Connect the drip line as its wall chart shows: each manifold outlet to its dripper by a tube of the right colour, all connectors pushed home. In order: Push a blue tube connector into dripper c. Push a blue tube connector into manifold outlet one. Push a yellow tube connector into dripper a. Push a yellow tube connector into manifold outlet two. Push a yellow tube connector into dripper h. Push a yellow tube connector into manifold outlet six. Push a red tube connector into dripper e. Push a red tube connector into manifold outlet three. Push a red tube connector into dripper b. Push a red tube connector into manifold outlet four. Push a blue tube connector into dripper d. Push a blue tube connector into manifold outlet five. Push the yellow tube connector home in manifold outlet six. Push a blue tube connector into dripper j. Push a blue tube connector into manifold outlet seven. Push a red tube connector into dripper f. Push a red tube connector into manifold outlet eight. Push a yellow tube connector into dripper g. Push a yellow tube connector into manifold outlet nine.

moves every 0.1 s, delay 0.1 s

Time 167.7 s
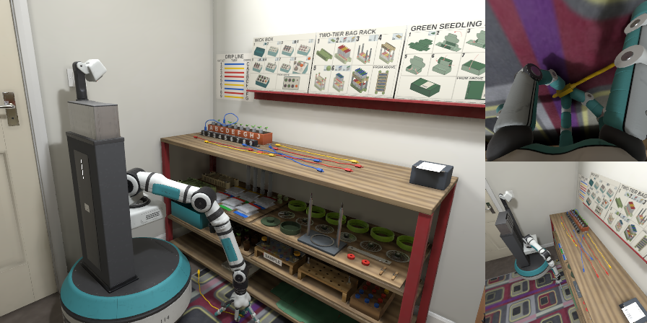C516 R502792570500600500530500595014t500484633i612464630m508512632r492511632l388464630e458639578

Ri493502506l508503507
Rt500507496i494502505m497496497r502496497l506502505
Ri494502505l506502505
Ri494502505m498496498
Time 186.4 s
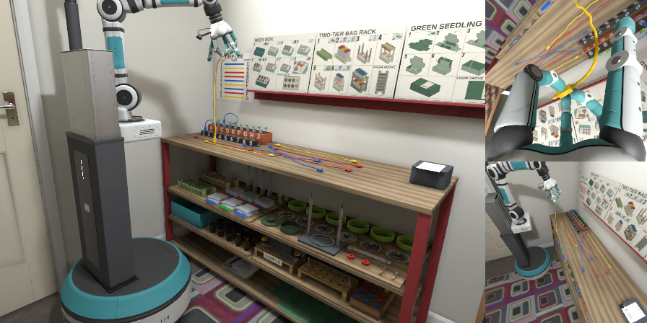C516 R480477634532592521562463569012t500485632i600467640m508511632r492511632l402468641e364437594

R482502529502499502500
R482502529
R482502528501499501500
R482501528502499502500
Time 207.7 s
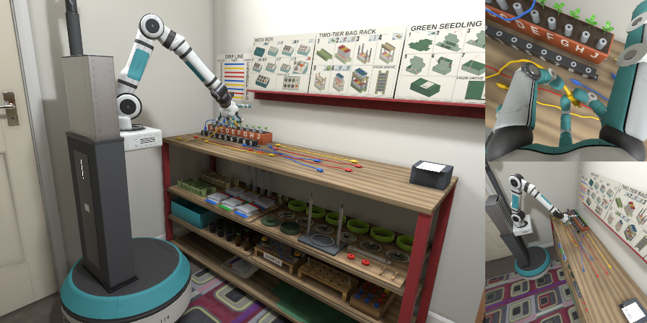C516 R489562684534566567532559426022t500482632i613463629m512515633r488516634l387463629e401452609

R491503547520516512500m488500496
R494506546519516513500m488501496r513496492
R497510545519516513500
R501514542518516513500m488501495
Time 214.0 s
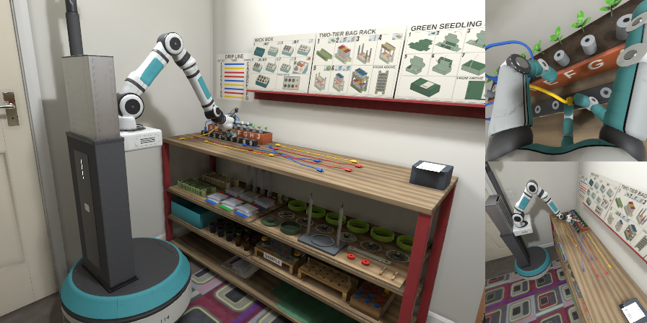C516 R489580718548550572477586455048t500463634i613463629m509522626r485531633l387463629e415466632

Rt500507498m490507495r512508496
R498503494t500507499m492505497r512505496
R499503495m493504498r512502496
R499502495m495506502r512501496
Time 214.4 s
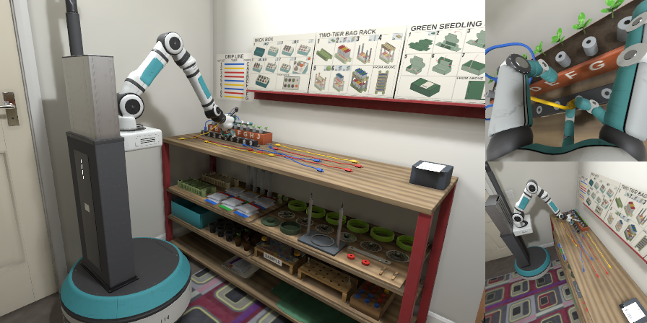C516 R489579719548550572477586455050t500467633i613463629m508526624r484536633l387463629e414466632

Rm496505501r512499496
Rm497506505r512497496
R499502495m498505505r512495496
Rm499506506r511494495
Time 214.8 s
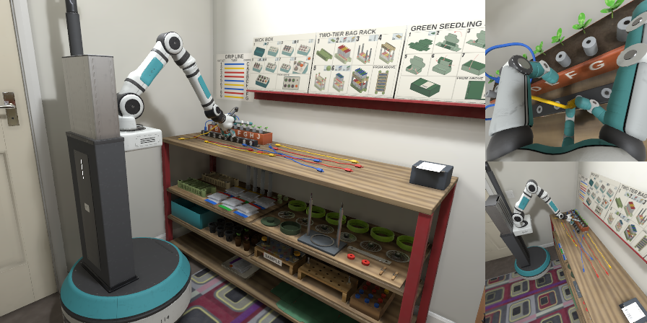C516 R489579718548550572477586455050t500468633i613463629m509527627r485535634l387463629e414466632

Rm500506505r511493494
Rm500506504r510492494
Rm500505503r509492494
Rr507493494
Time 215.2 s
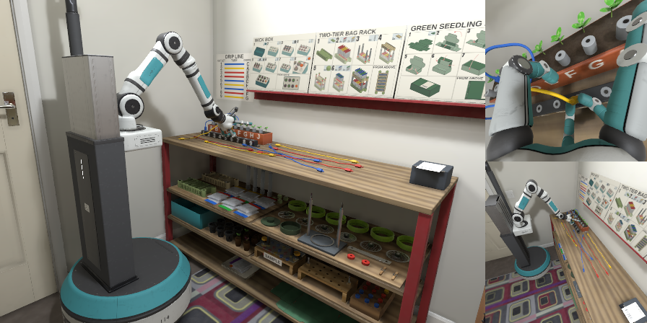C516 R489579718548551571477586455049t500468633i613463629m514530634r488530633l387463629e414466632

Rm499502500r505495495
Rm499501499r504496496
Rm499500499r502497497
Rm498501499r501498498
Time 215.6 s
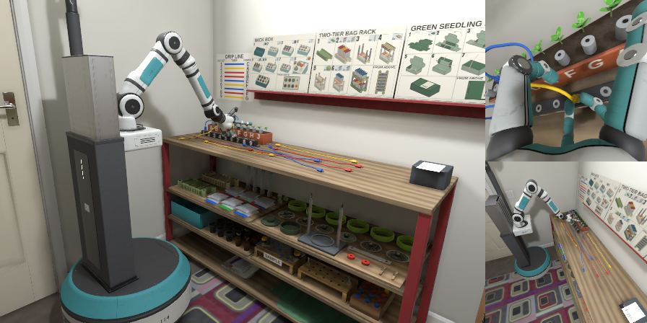C516 R489580718548551571477586454046t500468633i613463629m515530634r489525630l387463629e414466632

Rm498500499r500499499
Rm499500498r501501500
Rr500502501
Rm499499498r499502501
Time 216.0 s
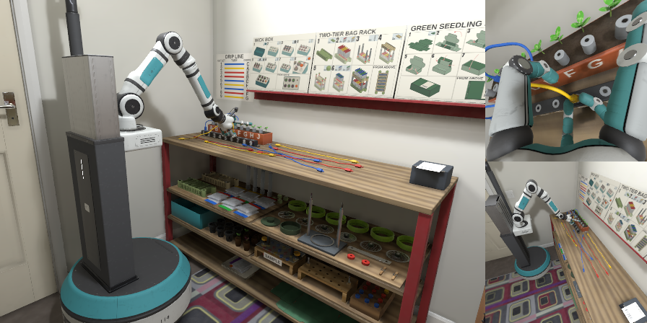C516 R489580718548551571477586454045t500468633i613463629m515529633r488524630l387463629e414466632

Rm499498499r498503502
Rm502497500r497503502
Rm503497501r496501502
Rm503498501r496499501
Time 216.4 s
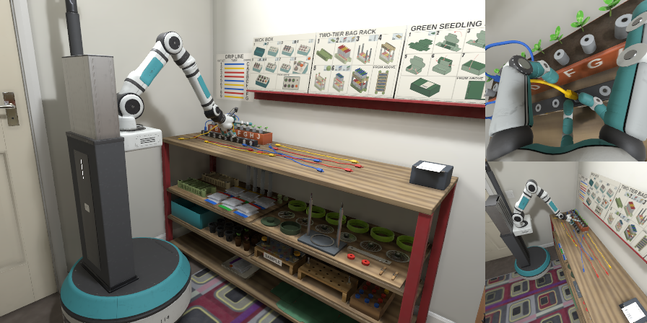C516 R489580718548551571476586454047t500468633i613463629m517527632r485527632l387463629e414466632

Rm502499500
R501498500500500501500
R502495501500501502500r499500500
R503492503500502503500
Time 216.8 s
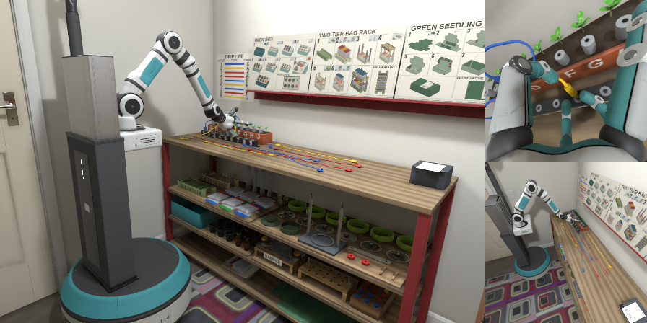C516 R489579718548552571475585454047t500468633i613463629m519526632r482525632l387463629e414465631

R503491504500502504500m500499500r500499500
R503492503500502504500t500504500m497496500r503496500
R502496501t500507500
Rt500509500m497496500r503496500
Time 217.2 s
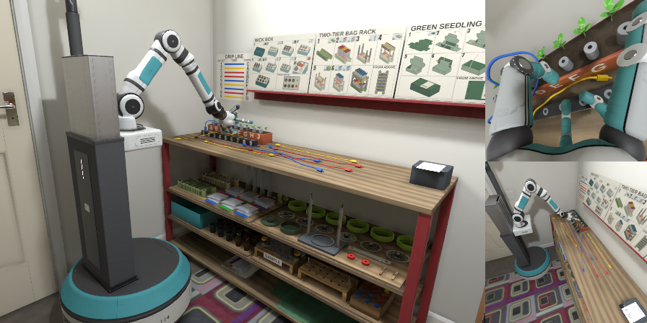C516 R490576720547554569470584455042t500471633i613463629m517524633r483523633l387463629e412464631

Rt500506500m497496500r503496500
Rt500501500m499498500r501498500
Rt500502499i499501501m498498499r501498499l501500501
R500502498t500500499i500501500m500499500r500499500l500501500
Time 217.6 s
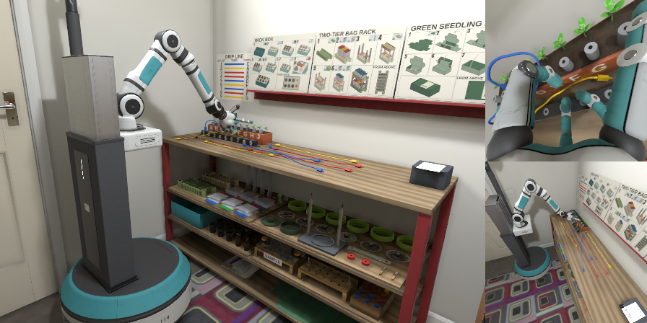C516 R490576720547554569470584455032t500477633i612463629m514520632r486519632l387463629e412464631

R500504498t500504500m498497500r502497500l500500499
R500506497i501500499m496494500r504494500
R500507497t500504500m497496500r503496500l498499498
R500507497t500504500m497496500r503496500
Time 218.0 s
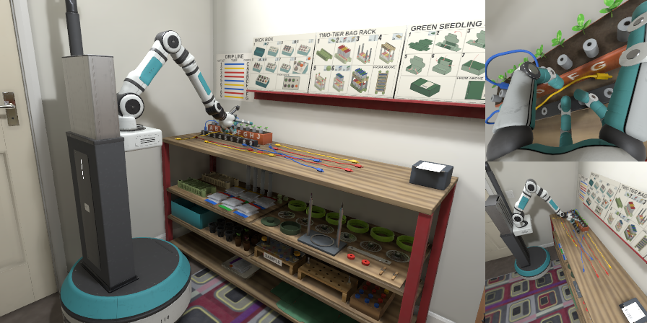C516 R489578719547554569470584455022t500481632i613464629m511515633r489515632l390464632e413465632

R500507497t500504500m497496500r503497500
R500507495t500504497i498500501m497497497r503497497l499500498
R500507494t500500501i500499500m499500500r501500500l498499498
R501507495t500501500m499500500r500499500
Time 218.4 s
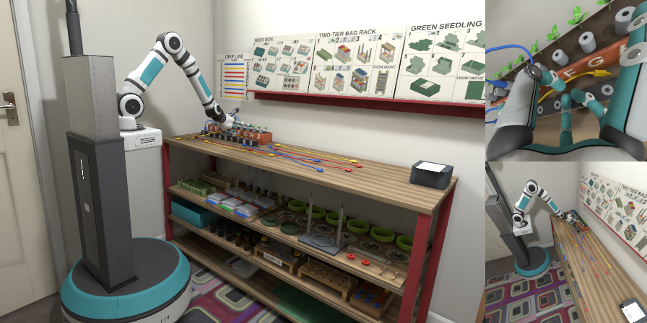C516 R489581718547554569470584455013t500485631i612464630m508512631r492512631l390464632e414466632

R501506496t500504498i498501502m498496498r502496498l499500499
R501506497t500501501i500501500m500499501r500499501l498500498
R500507497t500502499i499501501m499498499r501498499l500501500
R500506498t500498502i502499499m501501502r499501502l499499499
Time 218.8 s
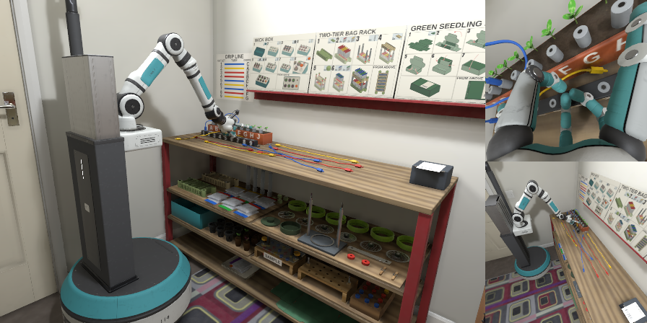C516 R489583717547554570470584455009t500487632i612464630m508509631r492509631l388464630e416467633

R500507499m501503502r500502502
R501506499m501505504r500504503
Rm501506504r499505503
Rm501507504r499506503
Rm501508505r499507504
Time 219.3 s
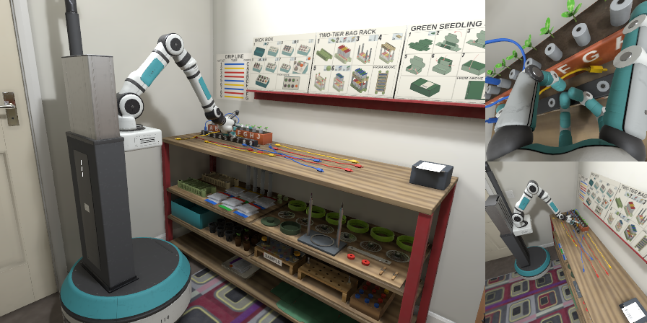C516 R489584717547555569470584454008t500486633i612464630m508507630r492508631l387463629e416467633

Rm501509505r499508504
R500506498m502510505
R499508497m502510505r500509504
R500508496m502510505
R501508497m502511505r500509505
R502508498m502512505r500510505
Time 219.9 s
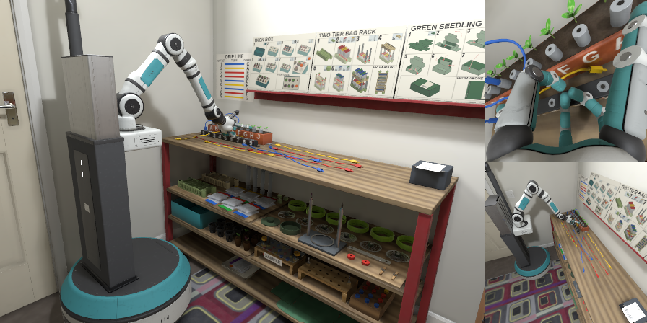C516 R489584717547554569470584455009t500486633i612464630m507508631r492509631l388463629e416467633

R503508499
R502509500m503513505r500510504
R501509501m504513506r501510504
R500509501r501510504
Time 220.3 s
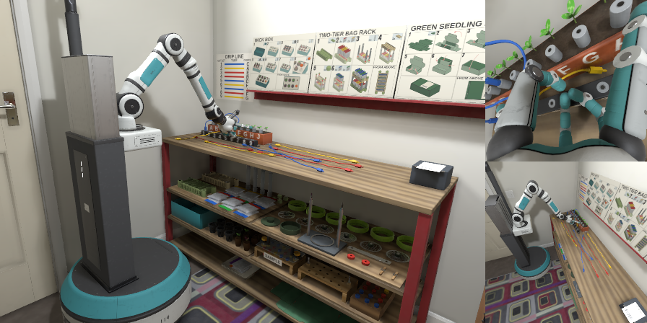C516 R489584717547555569469584454010t500486633i612464630m507509631r491510632l388463629e416467633

R498509501
R498510499r500510504
R498510497m503512505
R499510497
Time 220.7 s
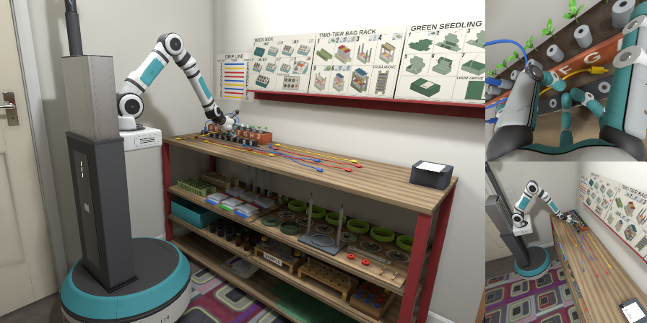C516 R489583718547555569470584454012t500486633i612464630m509511632r493511632l388463629e415467633

R501510497m502512506r498509505
hold
hold
R501508497t500499500m502513505r497510505
R501506497t500496500m505516504r495513504
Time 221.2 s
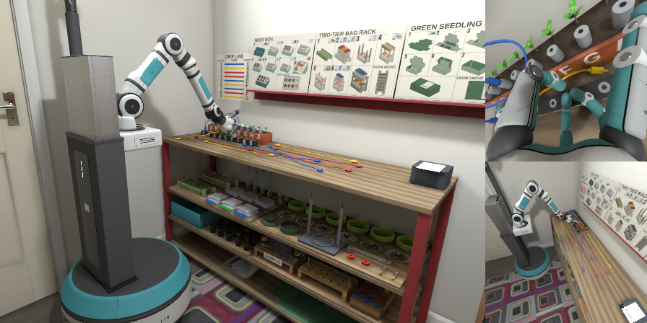C516 R489583718547555569470584454012t500486633i612464630m509511633r493511633l388463629e415467633

R500503498t500492500m508520504r492517504
R499501497t500490500m511522503r490520503
R499501497t500489500m513524502r488521501
R500502497t500490500m514524501r489516498
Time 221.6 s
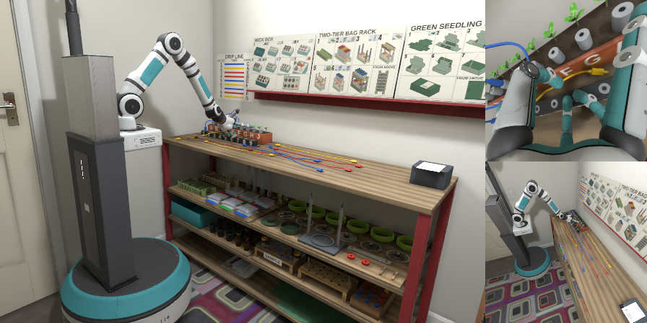C516 R489582718547555569470584454035t500476633i612464630m513520632r485526635l388463629e414466632

R500503497t500494500m512522501r492511498
Rm510518502r495505499
R501503500m507511502r498501500
R501503500m505507504r500497501
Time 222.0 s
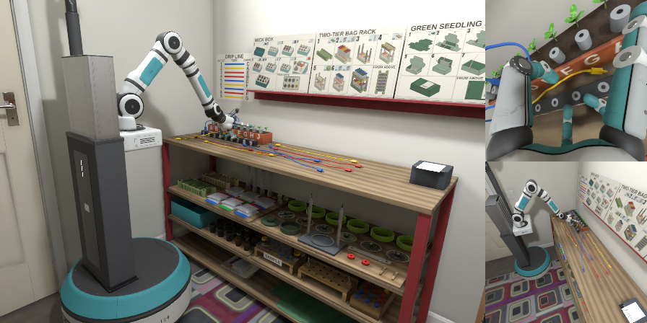C516 R489581717547555569470583454061t500469633i612464630m522535630r477537632l388463629e414466632

R502502499m504505505r501495501
Rm503502505r504491500
Rm502500505r505491499
Rm502499505
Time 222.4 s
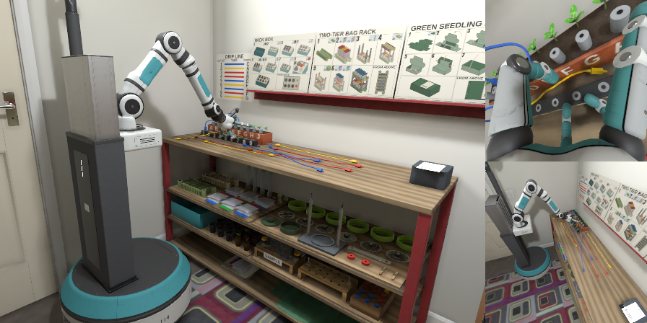C516 R488581717547555569469583454057t500469633i612464630m522534632r478531633l388463629e414465632

Rm501498505
R502502501m501497504
Rm500497502
Rm500498501
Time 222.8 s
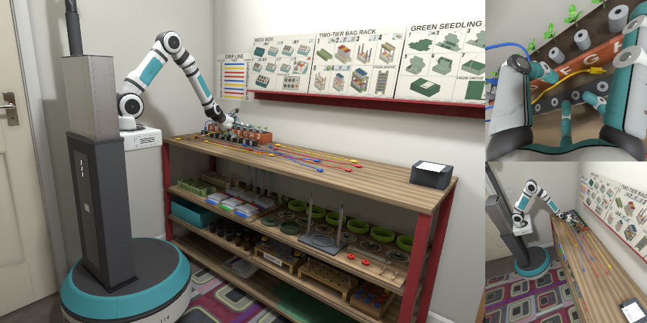C516 R489581717547555568469583454050t500468633i612464630m521529635r481526632l388463629e414465632

Rm499498500
Rm499498500
Rm499498499r501498500
R501500501t500503500m496496498
R501499501i500500499m497497499r502498499l500501500
R501498501t500507497i498501502m495493497r504494497l503501503
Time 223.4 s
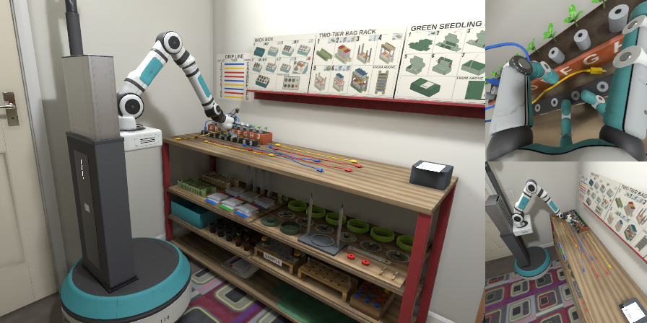C516 R489581717547555569469584454044t500471633i611464631m519525634r483524632l388463630e414465632

R501498499t500510493i495502504m493491494r506491494l506502505
R501497498t500508494i494502505m494493494r505492496l506502505
R500496498t500495503i505498496m502503501r497504503l497499497
R499496497
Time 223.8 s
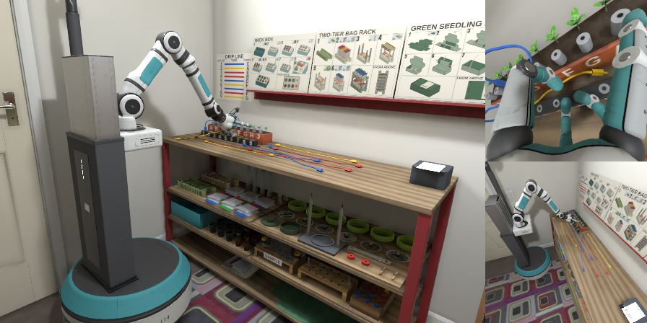C516 R489580717547554569470584455026t500479627i606466635m513518628r488517628l393465634e414465631

R498496495m504505504r496506504
R497496492
R494495488
R489493483
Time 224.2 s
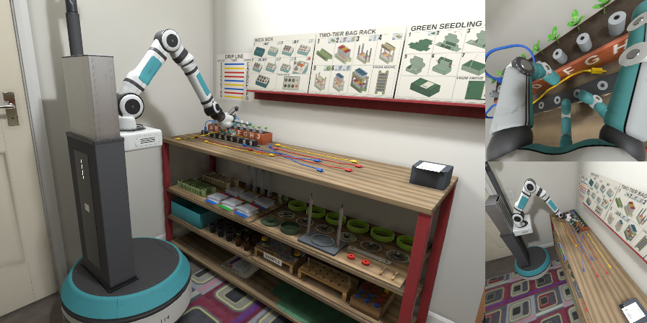C516 R487577714547554569470584455042t500471632i613463629m517523633r483523632l388463629e411463629

R484491478
R479488472
R475486468
R473485465
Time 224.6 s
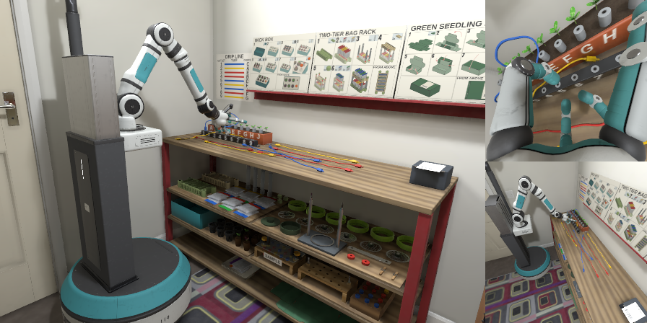C516 R477572703547554569470584455042t500471633i613463629m517523633r483523632l387463629e403456621

R473486466499498499500
R476487471497495496500
R481488478495492493500
R486491486492487489500
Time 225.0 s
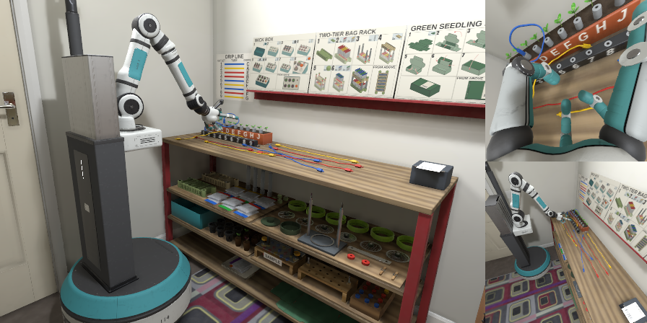C516 R466566692546555570478584450042t500471633i613463629m517523633r483523632l387463629e391450610

R490493492490484485500t500501500m499499500r500499500
R492494496489482484500
R491494498489481484500
R490495499490481484500
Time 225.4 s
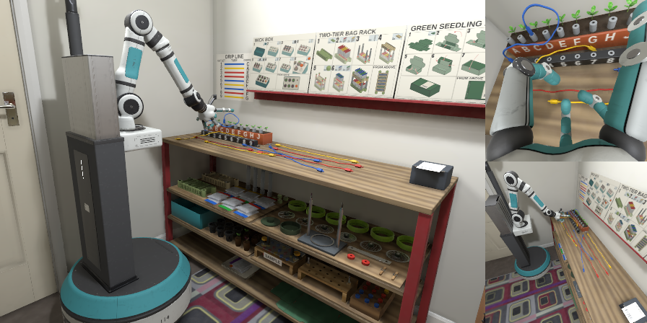C516 R461563690540557572512575435040t500472633i613463629m516523633r483522632l387463629e387448606

R489496499490481484500
R489496500490481484500
R488496501491481483500
R488496502491480483500
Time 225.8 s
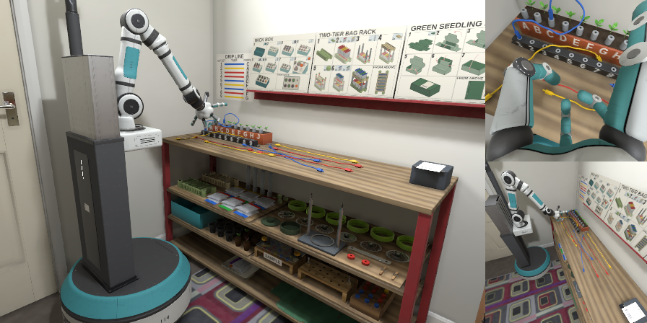C516 R456562691533559574548556433040t500472633i613463629m516522633r483522632l387463629e383448604

R488497502491480484500
R488497503492480484500
R487498503492480484500
R487498503492480484500
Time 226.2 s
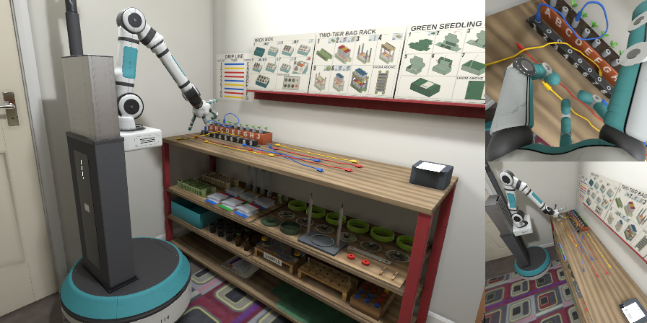C516 R450561693526562574578532446040t500472633i613463629m516522633r483522632l387463629e380447602

R488498503493480484500
R488498503493479484500
R487499503493479485500
R487499504494479485500
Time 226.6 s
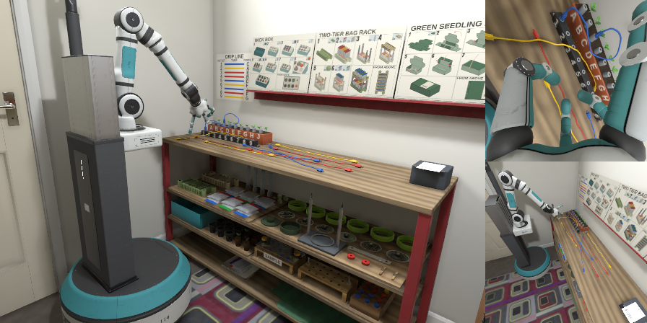C516 R444560695518566573596506472040t500472633i613463629m516522633r483522632l387463629e378447601

R487499504494479484500
R487499504494479484500
R487500504495479485500
R487500505495478485500
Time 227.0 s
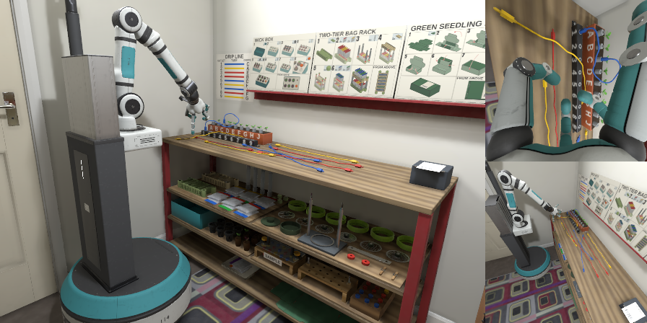C516 R437559698511569572598481504040t500472633i613463629m516522633r483522632l387463629e377447601

R487500505495478485500
R487500504496478486500
R487500504496477486500
R488501505496477486500
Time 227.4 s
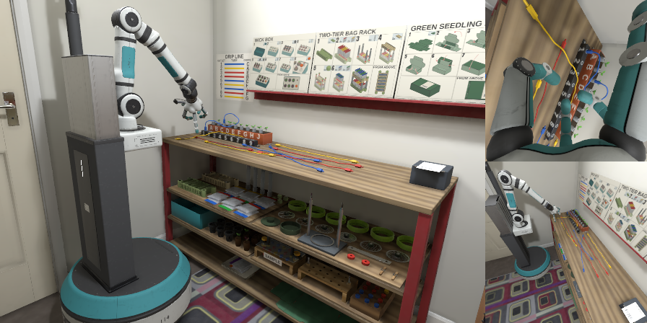C516 R431559701503573568584461538040t500472633i613463629m516522633r483522632l387463629e377447601

R488501505496478486500
R487501505497477486500
R487501504497477486500
R488502504497477487500
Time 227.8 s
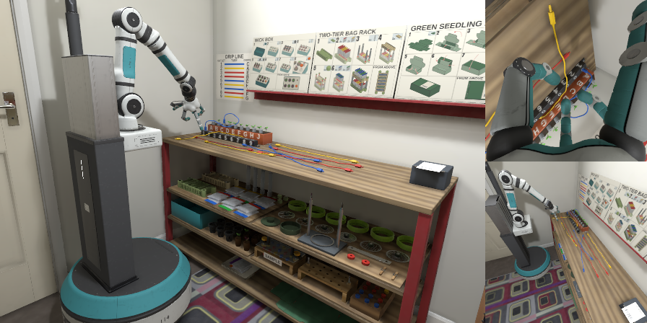C516 R426559703497576564560450563040t500472633i613463629m516522633r483522632l387463629e377447602

R488502505497477487500
R488502505497476487500
R488502505497476488500
R488502505497476488500
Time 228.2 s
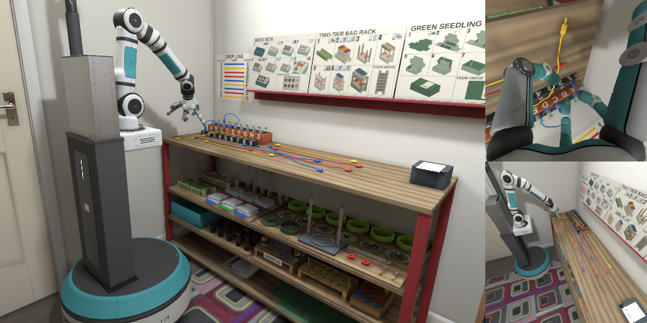C516 R420560706490582557518445582040t500472633i613463629m516522633r483522632l387463629e378447604

R488502505497476488500
R488503504497476488500
R489503504497476489500
R489502504497476489500
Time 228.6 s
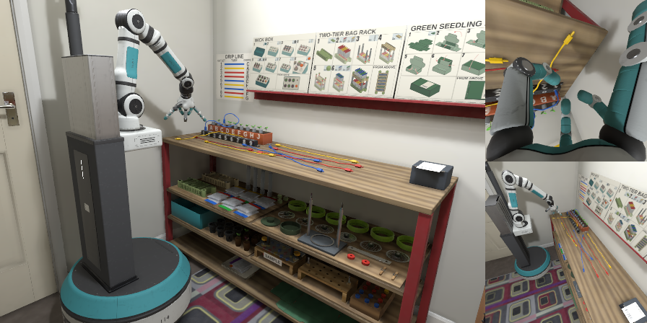C516 R415561709486586549482449584040t500472633i613463629m516522633r483522632l387463629e379447606

R489503505498475489500
R489504505498475490500
R490503504497476490500
R490503504497476490500
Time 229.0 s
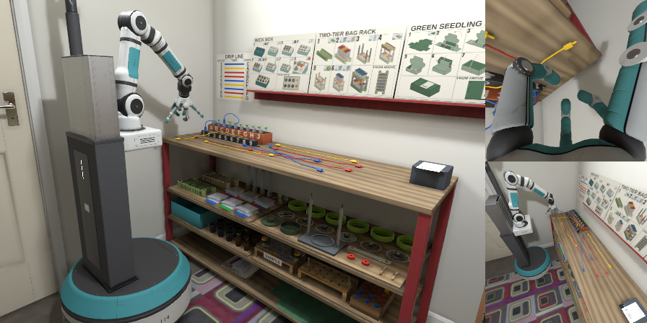C516 R410562711484591538441460570040t500472633i613463629m516522633r483522632l387463629e380448611

R490504504497475490500
R490505504496475490500
R490505504496475490500
R491505504496475491500
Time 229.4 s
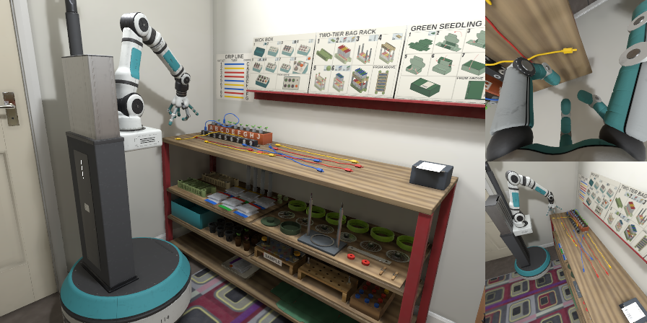C516 R405564714486595526413475544040t500472633i613463629m516522633r483522632l387463629e381449616

R491505503496475491500
R492506503496475491500
R493506503495475491500
R494507502495475491500
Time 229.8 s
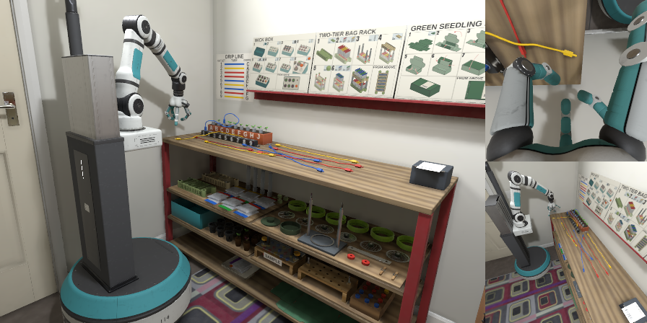C516 R402567715491599514401490509040t500472633i613463629m516522633r483522632l387463629e381451622

R494507502495476491500
R495508501494477492500
R497508501494479493500
R498507500495484495500
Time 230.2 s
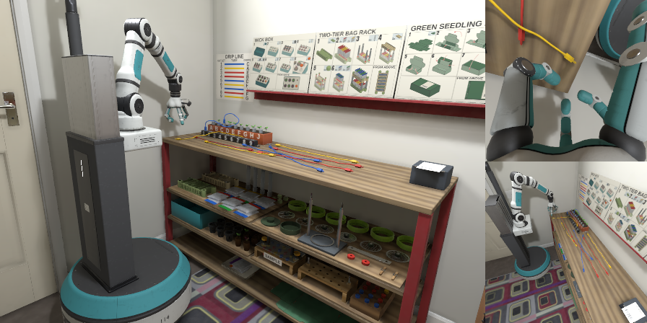C516 R400570716500600504403501474040t500472633i613463629m516522633r483522632l387463629e380453628

R499504499497489496500
R500502498
hold
R501500499500500500500
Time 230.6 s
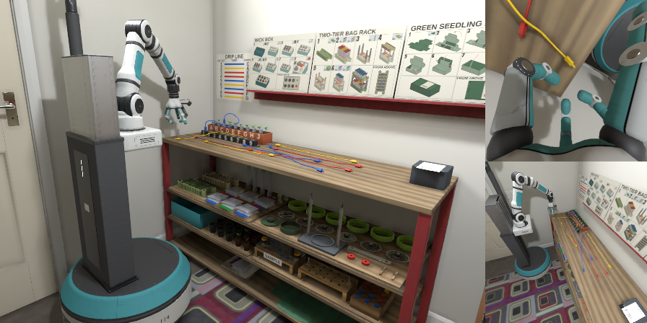C516 R400571717503600501407504464040t500472633i613463629m516522633r483522632l387463629e380453629

hold
R500501499
R502506499500497501500
R506513500500492501500
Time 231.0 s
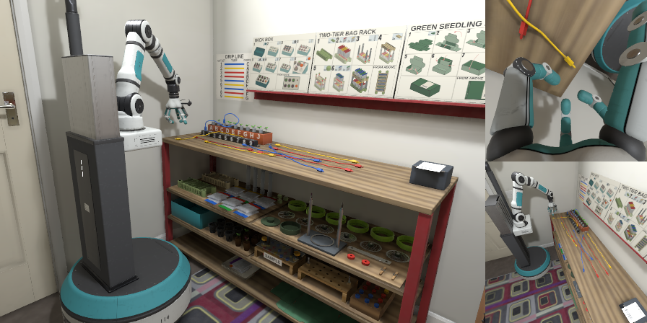C516 R400572717503600501407503462040t500472633i613463629m516522633r483522632l387463629e380454630

R511524502500486501500
R513532503499482501500
R514536503499480502500
R514535503500481502500
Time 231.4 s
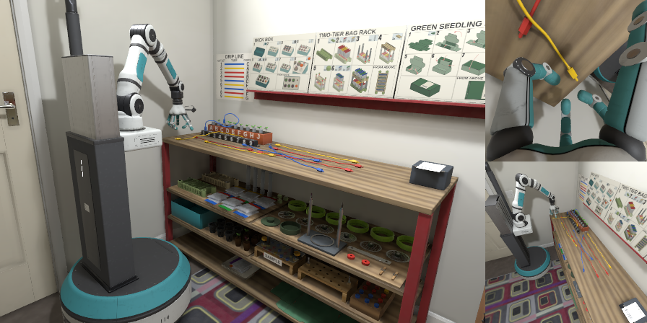C516 R405585718501600500420500440040t500472633i613463629m516522633r483522632l387463629e384458639

R510531502500486501500
R506526500500492500500
R503520499501496500500
R501515499
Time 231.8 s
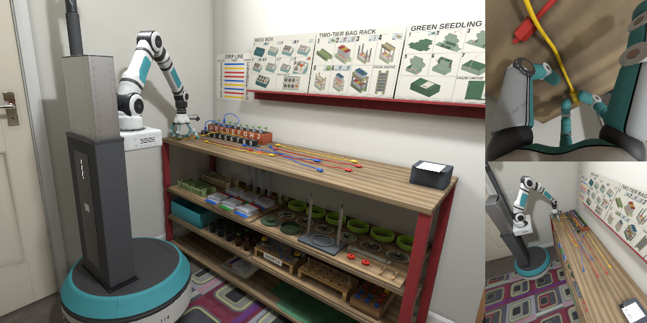C516 R408596719500600500429499429040t500472633i613463629m516522633r483522632l387463629e388463646

R500509499
R500504499t500502500m499498500r501499500
R499503498t500505500m497496500r503496500
Rt500508501m495493501r505494501
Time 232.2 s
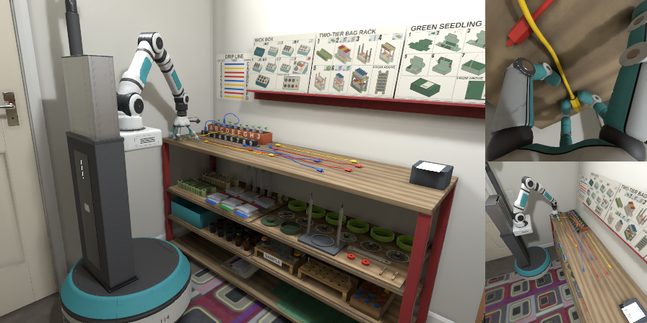C516 R408598719500600500430500429036t500475632i613463629m515521632r484521632l387463629e388464647

Rm498497501
Rt500504497i498501502m497496497r504496497l502501502
Rt500510492i495502505m492491493r508491493l506502505
R501503499t500514489i494502505m489488490r510488490
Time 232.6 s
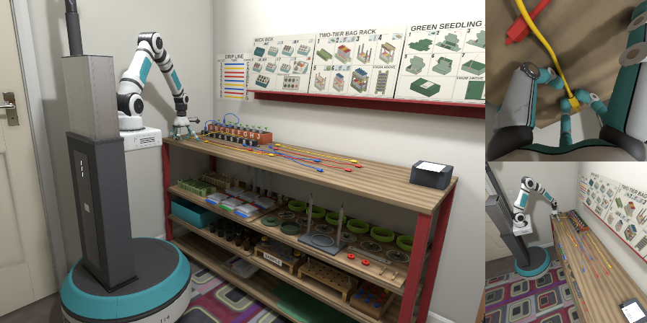C516 R408598719499600500430500429022t500483629i611464630m513515630r487515630l389464631e388464647

Rt500510493i494502505m490490492r509490492l506502505
Rt500507497m491493494r509493494l506502505
Rt500502502i494502505m492496497r509496497
Rt500499503m493498499r507498498l506502505
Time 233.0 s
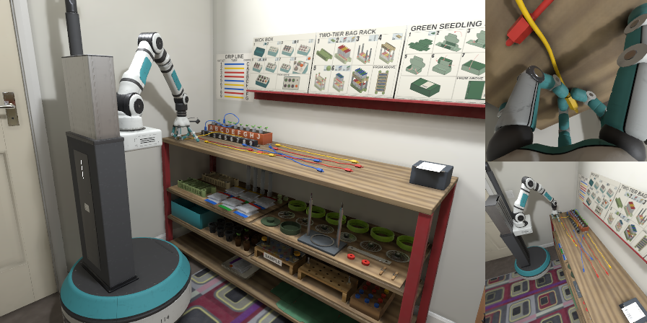C516 R408598719500600500430500429009t500492624i610465632m512508628r488509628l391465632e388464647

Rt500497504i494502505m494500500r506500499
R500500499500500500500t500497504m494500500r506500499l506501505
Ri494501505
Rt500499502i494501505l506502505
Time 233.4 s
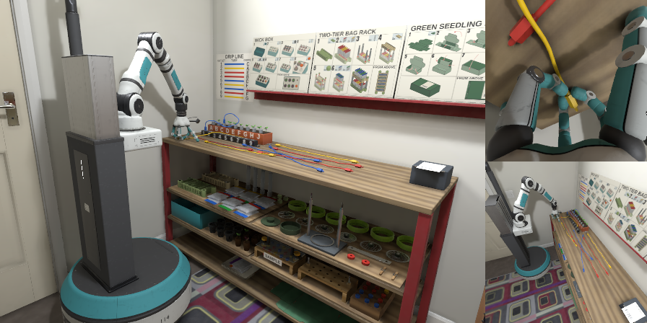C516 R408598720500600501430501429011t500491627i608466634m512509631r487509631l393465634e388464647

R500502498i494501505m493499498l506502505
Rr507499497l507502505
Rt500491506i506498495m499504502r502503501l495498496
Rt500490507i507497493m499505502r502504501l494497495
